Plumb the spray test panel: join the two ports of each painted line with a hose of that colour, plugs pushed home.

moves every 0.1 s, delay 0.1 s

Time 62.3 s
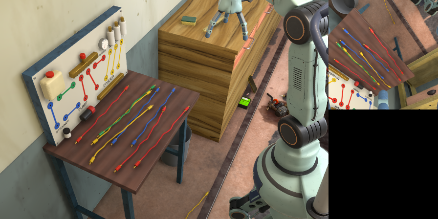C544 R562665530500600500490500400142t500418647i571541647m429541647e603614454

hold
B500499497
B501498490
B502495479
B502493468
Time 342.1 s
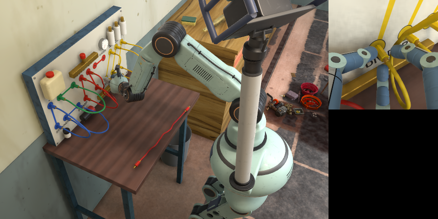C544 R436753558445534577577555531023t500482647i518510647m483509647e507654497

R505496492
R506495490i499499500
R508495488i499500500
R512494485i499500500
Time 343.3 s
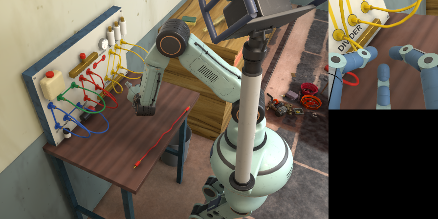C544 R470750539478536590562577484020t500482647i515509647m485509646e510644481

R542503484493527514500
R541504484493527514500
R541505483493527514500
R541505483493527514500
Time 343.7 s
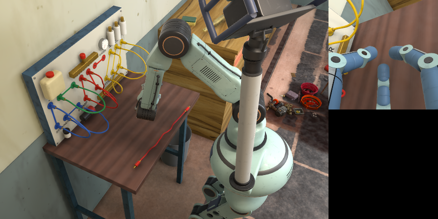C544 R491752531507545589529584455020t500482647i515509647m485509646e512641477

R540505483493526514500
R540505483493527514500
R539506483494527514500
R539508484494527514500
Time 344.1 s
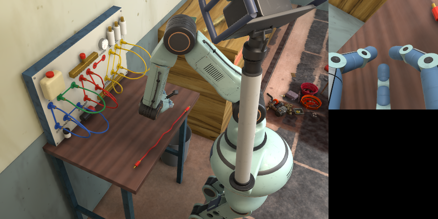C544 R507754525526555579496582444020t500482647i515509647m485509646e516636477

R539513485494526513500
R536519487494524512500
R525524494496517508500
R513525502498508503500
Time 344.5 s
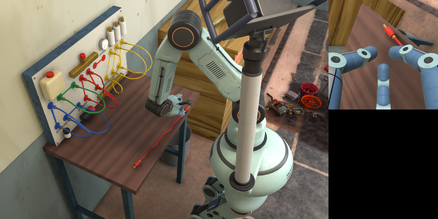C544 R522762520539566564464575444020t500482647i515509647m485509646e517636480

R505519504
R501511503
hold
R500501501
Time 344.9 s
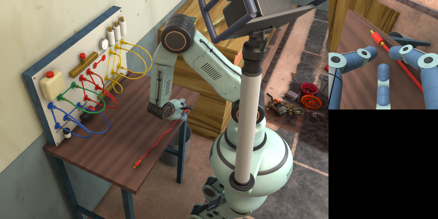C544 R523767521541567562463575444020t500482647i515509647m485509646e513640482

hold
hold
R501502503
R504503506
R506505510
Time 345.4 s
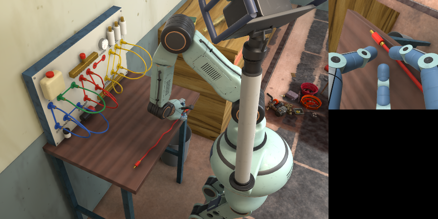C544 R524768522541567562463575444020t500482647i515509647m485509646e513641483

R508508513
R509509515
R508509514
R506509509
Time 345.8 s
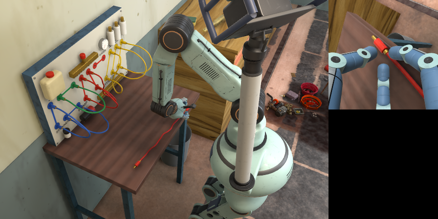C544 R527771528541567562463574444020t500482647i515509647m485509646e512644489

R503509504
R501507502
R500505501
hold
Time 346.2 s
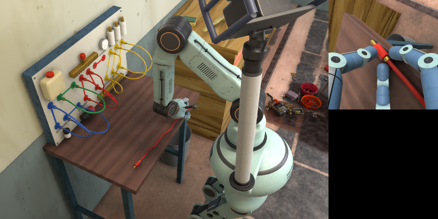C544 R528774530541567562463574444018t500482647i515509647m486506645e510646490

R501502500m499504502
Ri500501500m498505503
Rm498506503
Rt500502500i493497500m509498499
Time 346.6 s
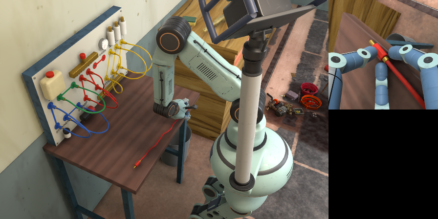C544 R528775530540567563463574444018t500482647i515508647m486505645e510646490

Ri489495496m511500498
Rt500502500i488495495m512502498
Ri489496494m513502496
Rm514502495
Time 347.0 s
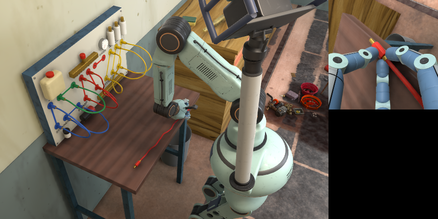C544 R528775530541567562463574444008t500484647i512505646m494503645e510647490

Rm516501493
Rm516499491
Ri489497495m516498491
hold
Rm515497491
hold
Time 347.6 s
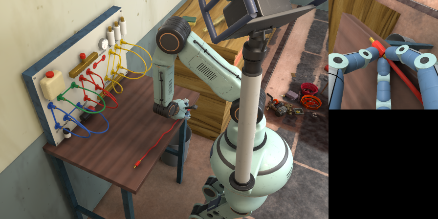C544 R528775530541567562463574444007t500484647i513504646m496502644e510647490

Rm514496491
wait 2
R500497500
R500494500
R500488500
R498482501500499499500
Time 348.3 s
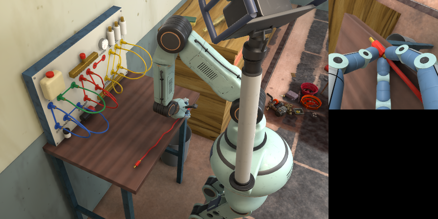C544 R528772530541567562463574444007t500484647i513504646m496502644e512644490

R486476503501492495500
R473474504502484489500
R464474505504478485500
R460474506504476484500
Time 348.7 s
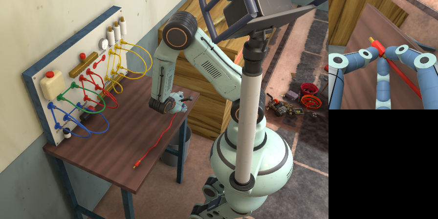C544 R518761532535559572486580441007t500484647i513504646m496502644e515639484

R459476505504476484500
R457477505504475483500
R457478504505475483500
R457477504505476483500
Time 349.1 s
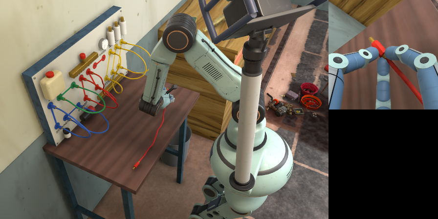C544 R499751534519548586528581449007t500484647i513504646m496502644e515638479

R456477504505476483500
R456478504505476484500
R456478503505476483500
R455477502505476483500
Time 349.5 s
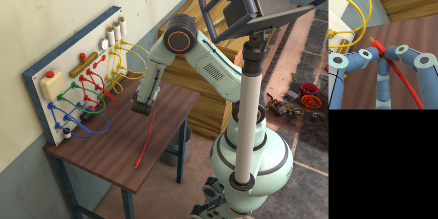C544 R479741535499539592562573470007t500484647i513504646m496502644e516637477

R455477502505475483500
R455478503506475483500
R454478503506476483500
R452479504506476483500
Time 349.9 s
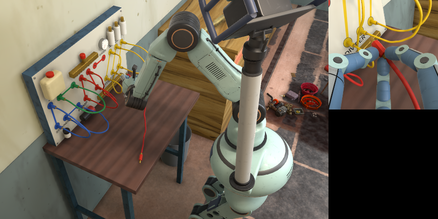C544 R458731536475534591584554503007t500484647i513504646m496502644e518635477

R452481505505478484500
R453483508505481486500
R461490510503488492500
R472497511
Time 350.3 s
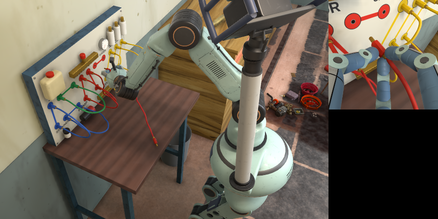C544 R438724538459534584589536528007t500484647i513504646m496502644e518635479

R484500509
R492500506
R497501502
R499501500
